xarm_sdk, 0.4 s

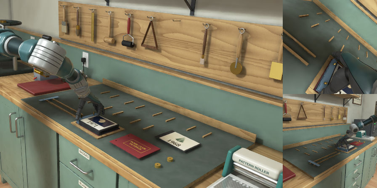R 305 -444 49, -5 10 -99, 93 -35 -8, 96, tips 15 -13 123, 24 127 113, 3 112 126, -15 127 112, -27 76 109. Base. Camera -919 -1043 612, 92 25 -31, 29 -96 6
arm.set_servo_cartesian([304.7, -444.1, 49.3, -175.3, -4.6, 69.1])
arm.set_gripper_position(850)
arm.move_thumb(15.4, -12.7, 122.6)
arm.move_index(23.7, 127.0, 112.9)
arm.move_middle(3.1, 111.9, 125.6)
arm.move_ring(-14.5, 127.1, 112.5)
arm.move_little(-27.3, 75.8, 108.9)
base.move(0.0, 0.0, 0.0)

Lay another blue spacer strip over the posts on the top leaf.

arm.set_servo_cartesian([302.7, -442.7, 46.4, -174.4, -4.8, 69.0])
arm.move_thumb(15.5, -2.5, 125.1)
arm.move_index(23.7, 127.2, 113.2)
arm.move_middle(3.1, 118.1, 123.6)
arm.move_ring(-14.5, 127.2, 112.4)
arm.move_little(-28.2, 76.2, 108.6)
base.move(0.0, 0.1, 0.0)
